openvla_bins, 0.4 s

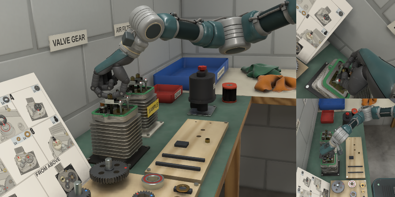R -100 2 907, 4 96 27, -97 -2 24, 2, tips 18 34 107, 19 57 108, 6 44 72, -10 41 63, -22 40 57. Base. Camera 1240, -5 -96 -28

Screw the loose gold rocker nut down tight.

128 128 128 128 128 128 18 125 122 130 129 136 130 128 128 128 128 128 128 128 128 128 128 128 128
